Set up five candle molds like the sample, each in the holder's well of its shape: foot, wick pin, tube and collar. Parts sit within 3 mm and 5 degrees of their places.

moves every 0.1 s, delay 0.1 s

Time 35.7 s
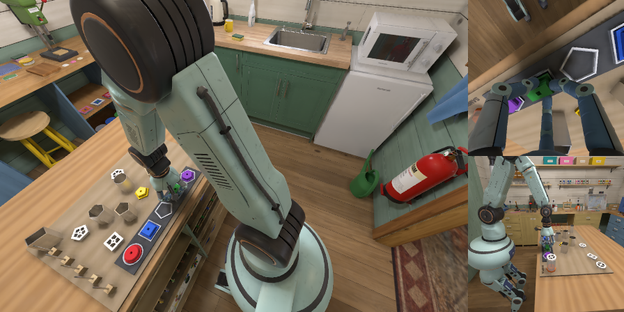C552 R444658328500600501401500490022t500478646i513507644m483512646e479520304

R500504500
R500503500t500513494m510488494
R500500500
hold
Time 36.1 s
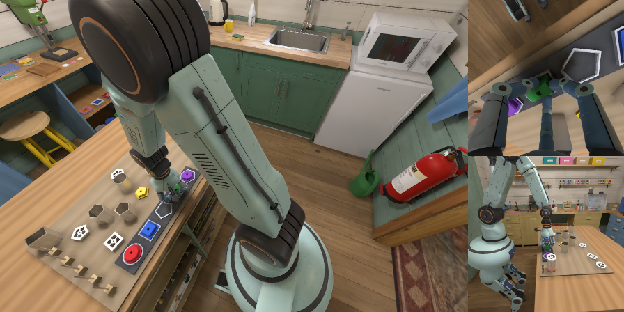C552 R444660328500600501401500490022t500478646i513507644m483512645e478521304

hold
hold
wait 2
R500500501t500509496i495497497m507492496
R500499501t500503499i498499499m502497499
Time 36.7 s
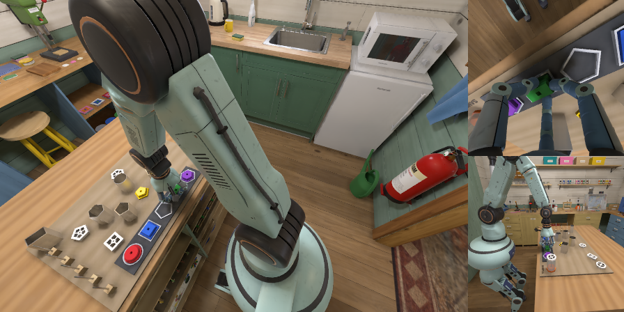C552 R444659328500600501401500490022t500478646i513507644m483512645e479521304

Rt500499500i501501500m499501500
R500499500t500496500i503502500m497502500
Rt500495500i506503500m495502500
R500498500t500486500i515509502m487506501
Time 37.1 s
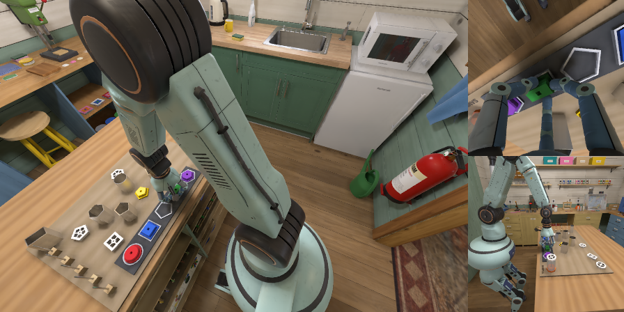C552 R444659329500600501401500490026t500476646i515508644m481514646e479520304

R500492500t500489500m489504501
R499484500500501500500t500493500i511507502
R495474500500504500500
R488466501500507500500
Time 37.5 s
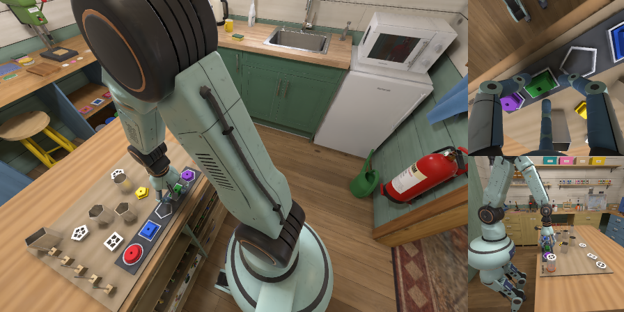C552 R444655329500600501400500490052t500464646i528516646m470518646e481519302

R477466502500509500500
R466470503499510499500
R457481505499510499500
R453493506499511500500
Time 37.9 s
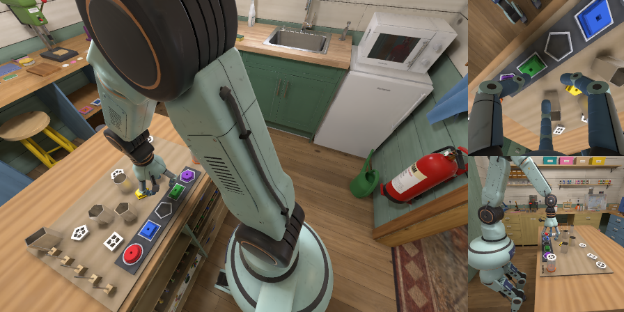C552 R434641329501600501400501503055t500464646i530517646m469518646e485516298

R455508505500511501500
R459519504500510501500
R471528503500508500500
R483533502500507500500
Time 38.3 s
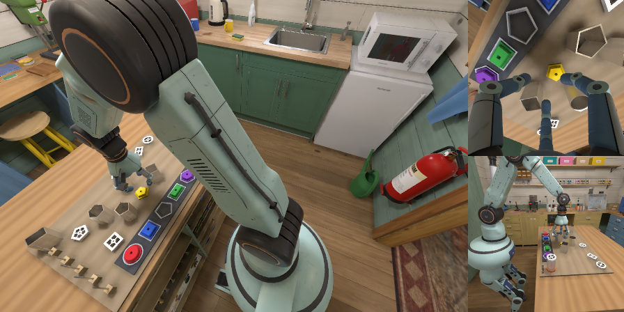C552 R415643332501600500402501519055t500464646i530517646m469518646e473523302

R493528501
R498520500
R500509500500500501500
hold
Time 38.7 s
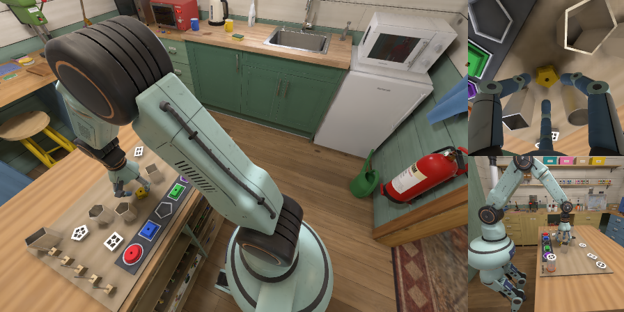C552 R410655332502600500403502525055t500464646i530517646m469518646e465530306

hold
hold
R500508500t500504500i496498500m504498500
R500516499500500501500
